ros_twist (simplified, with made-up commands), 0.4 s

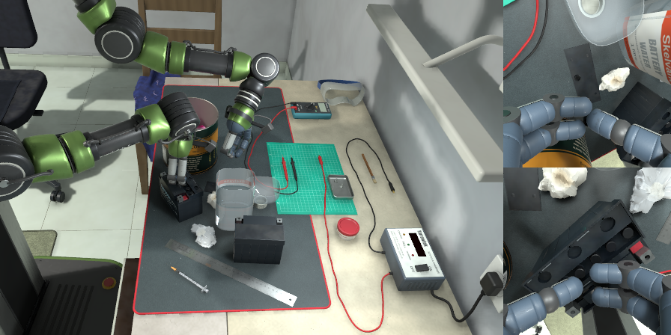R 426 79 91, -6 -10 -99, -2 -99 10, 6, tips 0 -12 130, 12 11 131, -12 11 130. L 556 151 111, -14 -17 -98, -44 -87 21, 0, tips 0 8 130, 12 -5 130, -12 -8 131. Base. Camera 555 -709 862, 5 74 -67, 100 0 7

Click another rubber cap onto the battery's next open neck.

right_twist: {linear: {x: 0.009, y: -0.014, z: 0.007}, angular: {x: -0.57, y: -0.09, z: 0.02}}
right_gripper: {position: 0.006}
right_thumb: {thumb_x: 0.000, thumb_y: 0.000, thumb_z: 0.000}
right_index: {index_x: 0.000, index_y: 0.000, index_z: 0.000}
right_middle: {middle_x: 0.000, middle_y: 0.000, middle_z: 0.000}
left_twist: {linear: {x: 0.000, y: 0.000, z: 0.000}, angular: {x: 0.00, y: 0.00, z: 0.00}}
left_gripper: {position: 0.000}
left_thumb: {thumb_x: 0.000, thumb_y: 0.000, thumb_z: 0.000}
left_index: {index_x: 0.000, index_y: 0.000, index_z: 0.000}
left_middle: {middle_x: 0.000, middle_y: 0.000, middle_z: 0.000}
cmd_vel: {linear: {x: 0.000, y: 0.000}, angular: {z: 0.000}}
